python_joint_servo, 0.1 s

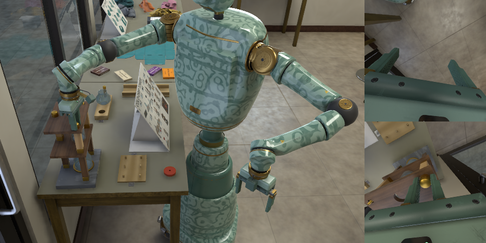R joints 81 22 -68 57 113 -123 130, 591 -207 306, 0 0 -100, 83 56 0, 24. L joints 26 80 -46 115 97 -87 58, 330 421 170, 0 0 -100, 0 100 0, 110. Torso joints 448. Base. Camera 1099 753 1051, -62 -53 -58, -67 74 3
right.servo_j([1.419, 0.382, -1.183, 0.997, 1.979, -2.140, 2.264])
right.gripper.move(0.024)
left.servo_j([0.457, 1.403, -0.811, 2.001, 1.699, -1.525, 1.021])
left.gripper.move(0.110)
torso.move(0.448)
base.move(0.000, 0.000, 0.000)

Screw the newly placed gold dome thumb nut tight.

right.servo_j([1.421, 0.389, -1.206, 0.998, 1.979, -2.105, 2.672])
right.gripper.move(0.000)
left.servo_j([0.459, 1.399, -0.811, 1.998, 1.699, -1.528, 1.021])
